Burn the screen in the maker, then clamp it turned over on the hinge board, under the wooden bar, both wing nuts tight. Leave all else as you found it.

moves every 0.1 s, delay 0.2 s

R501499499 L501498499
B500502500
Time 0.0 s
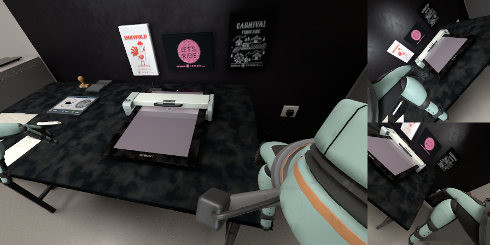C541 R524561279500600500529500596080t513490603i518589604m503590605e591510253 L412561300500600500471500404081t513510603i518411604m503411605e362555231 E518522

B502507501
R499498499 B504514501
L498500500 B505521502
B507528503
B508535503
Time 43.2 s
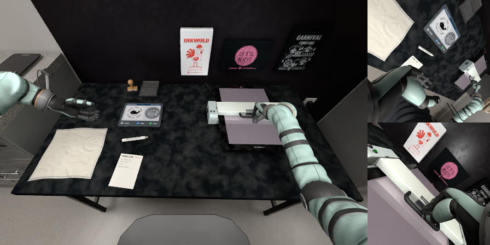C552 R585648376500598518501482598000t510535604i517540605m503544606e588608272 L423598340600499500499400500030t512482604i518439605m504439605e373564265 E500548

hold
hold
hold
hold
hold
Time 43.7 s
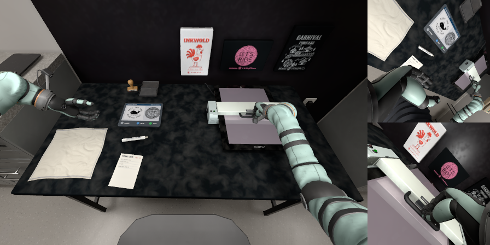C552 R585648376500598518501482598000t510535604i517540605m503544606e588608272 L423598340600499500499400500030t512482604i518439605m504439605e373564265 E500548

hold
hold
hold
hold
hold
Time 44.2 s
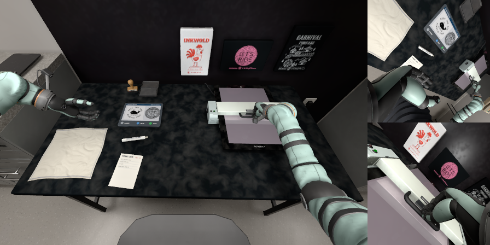C552 R585648376500598518501482598000t510535604i517540605m503544606e588608272 L423598340600499500499400500030t512482604i518439605m504439605e373564265 E500548

hold
hold
hold
hold
hold
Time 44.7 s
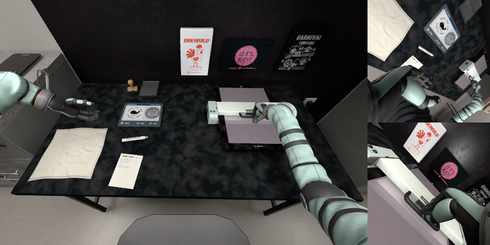C552 R585648376500598518501482598000t510535604i517540605m503544606e588608272 L423598340600499500499400500030t512482604i518439605m504439605e373564265 E500548

hold
hold
hold
hold
hold
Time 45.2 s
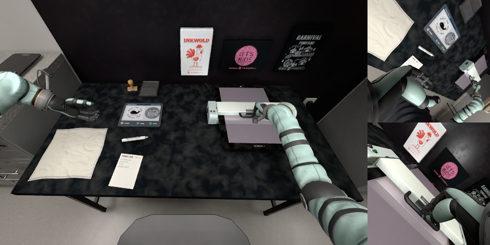C552 R585648376500598518501482598000t510535604i517540605m503544606e588608272 L423598340600499500499400500030t512482604i518439605m504439605e373564265 E500548

hold
hold
hold
hold
hold
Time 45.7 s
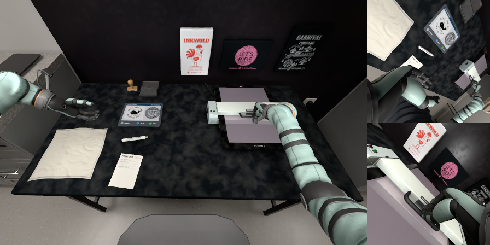C552 R585648376500598518501482598000t510535604i517540605m503544606e588608272 L423598340600499500499400500030t512482604i518439605m504439605e373564265 E500548

hold
hold
hold
hold
hold
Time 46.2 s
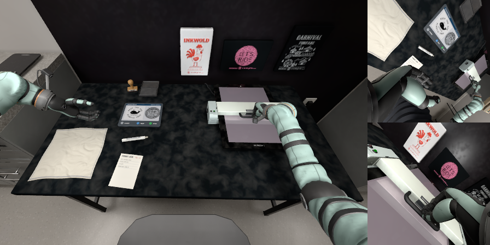C552 R585648376500598518501482598000t510535604i517540605m503544606e588608272 L423598340600499500499400500030t512482604i518439605m504439605e373564265 E500548

hold
hold
hold
hold
hold
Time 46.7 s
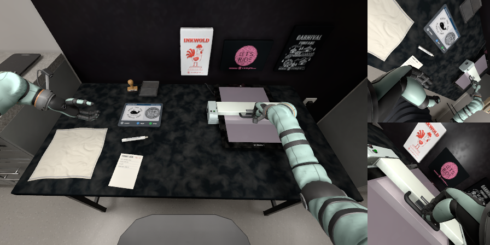C552 R585648376500598518501482598000t510535604i517540605m503544606e588608272 L423598340600499500499400500030t512482604i518439605m504439605e373564265 E500548

hold
hold
hold
hold
hold
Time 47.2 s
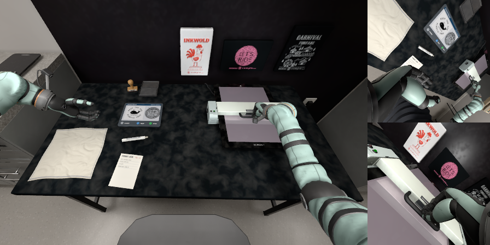C552 R585648376500598518501482598000t510535604i517540605m503544606e588608272 L423598340600499500499400500030t512482604i518439605m504439605e373564265 E500548

hold
hold
hold
hold
hold
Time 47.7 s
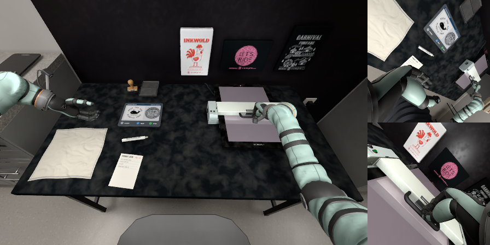C552 R585648376500598518501482598000t510535604i517540605m503544606e588608272 L423598340600499500499400500030t512482604i518439605m504439605e373564265 E500548

hold
hold
hold
hold
hold
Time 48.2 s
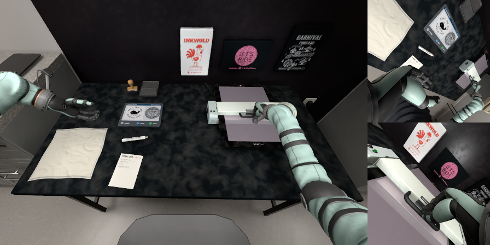C552 R585648376500598518501482598000t510535604i517540605m503544606e588608272 L423598340600499500499400500030t512482604i518439605m504439605e373564265 E500548

hold
hold
hold
hold
hold
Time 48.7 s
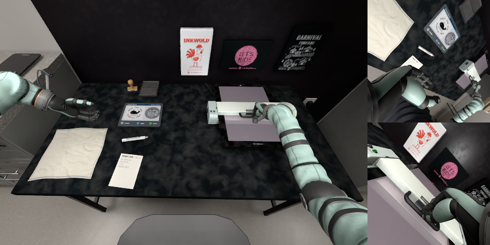C552 R585648376500598518501482598000t510535604i517540605m503544606e588608272 L423598340600499500499400500030t512482604i518439605m504439605e373564265 E500548

hold
hold
hold
hold
hold
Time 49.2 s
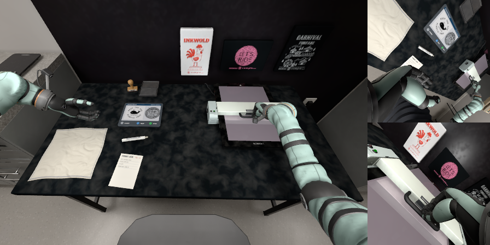C552 R585648376500598518501482598000t510535604i517540605m503544606e588608272 L423598340600499500499400500030t512482604i518439605m504439605e373564265 E500548

hold
hold
hold
hold
hold
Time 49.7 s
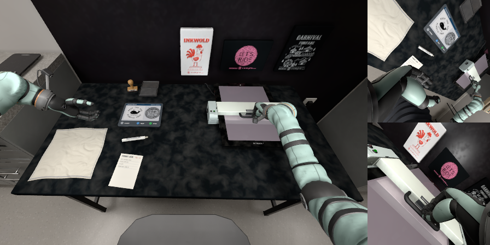C552 R585648376500598518501482598000t510535604i517540605m503544606e588608272 L423598340600499500499400500030t512482604i518439605m504439605e373564265 E500548

hold
hold
hold
hold
hold
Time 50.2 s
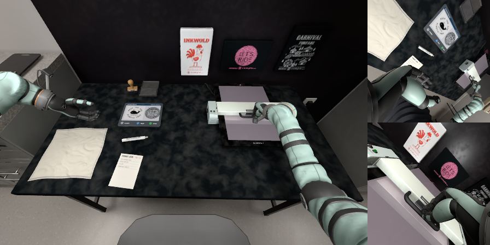C552 R585648376500598518501482598000t510535604i517540605m503544606e588608272 L423598340600499500499400500030t512482604i518439605m504439605e373564265 E500548

hold
hold
hold
hold
hold
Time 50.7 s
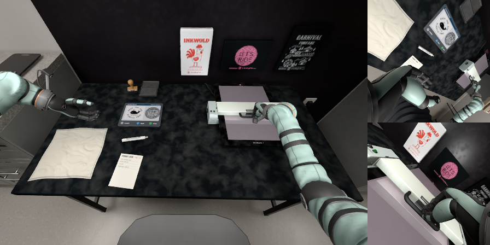C552 R585648376500598518501482598000t510535604i517540605m503544606e588608272 L423598340600499500499400500030t512482604i518439605m504439605e373564265 E500548

hold
hold
hold
hold
hold
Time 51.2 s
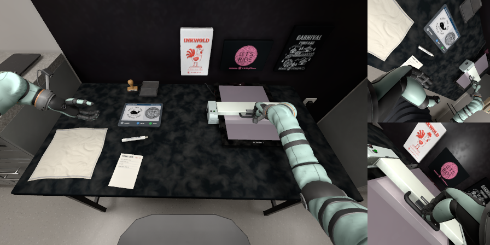C552 R585648376500598518501482598000t510535604i517540605m503544606e588608272 L423598340600499500499400500030t512482604i518439605m504439605e373564265 E500548

hold
hold
hold
hold
hold
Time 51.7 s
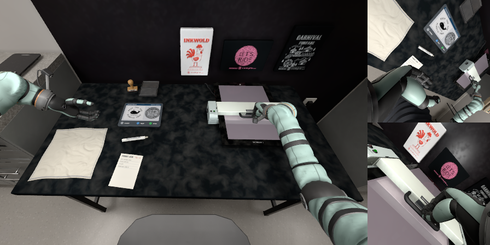C552 R585648376500598518501482598000t510535604i517540605m503544606e588608272 L423598340600499500499400500030t512482604i518439605m504439605e373564265 E500548

hold
hold
hold
hold
hold
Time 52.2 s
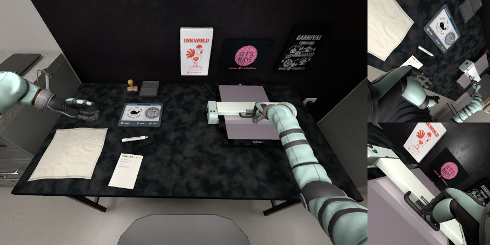C552 R585648376500598518501482598000t510535604i517540605m503544606e588608272 L423598340600499500499400500030t512482604i518439605m504439605e373564265 E500548

hold
hold
hold
hold
hold
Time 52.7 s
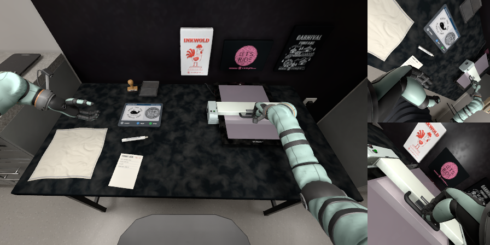C552 R585648376500598518501482598000t510535604i517540605m503544606e588608272 L423598340600499500499400500030t512482604i518439605m504439605e373564265 E500548

hold
hold
hold
hold
hold
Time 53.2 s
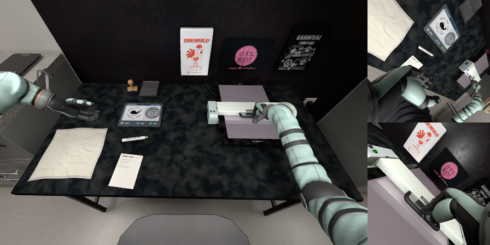C552 R585648376500598518501482598000t510535604i517540605m503544606e588608272 L423598340600499500499400500030t512482604i518439605m504439605e373564265 E500548

hold
hold
hold
hold
hold
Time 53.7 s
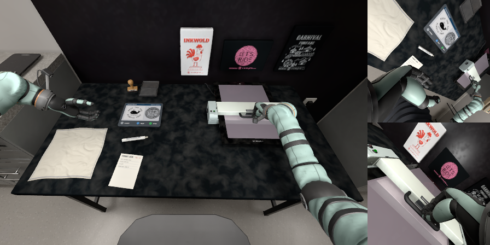C552 R585648376500598518501482598000t510535604i517540605m503544606e588608272 L423598340600499500499400500030t512482604i518439605m504439605e373564265 E500548

hold
hold
hold
hold
hold
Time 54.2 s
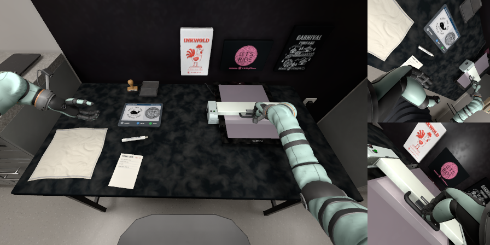C552 R585648376500598518501482598000t510535604i517540605m503544606e588608272 L423598340600499500499400500030t512482604i518439605m504439605e373564265 E500548

hold
hold
hold
hold
hold
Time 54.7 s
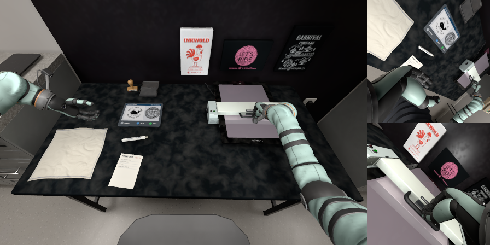C552 R585648376500598518501482598000t510535604i517540605m503544606e588608272 L423598340600499500499400500030t512482604i518439605m504439605e373564265 E500548

hold
hold
hold
hold
hold
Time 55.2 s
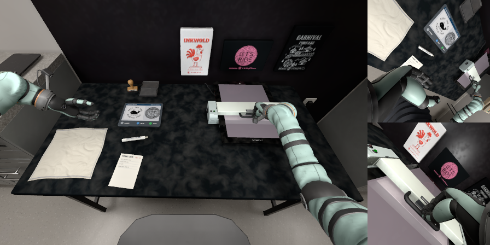C552 R585648376500598518501482598000t510535604i517540605m503544606e588608272 L423598340600499500499400500030t512482604i518439605m504439605e373564265 E500548

hold
hold
hold
hold
hold
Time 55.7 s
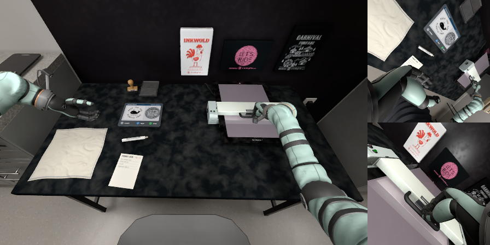C552 R585648376500598518501482598000t510535604i517540605m503544606e588608272 L423598340600499500499400500030t512482604i518439605m504439605e373564265 E500548

hold
hold
hold
hold
hold
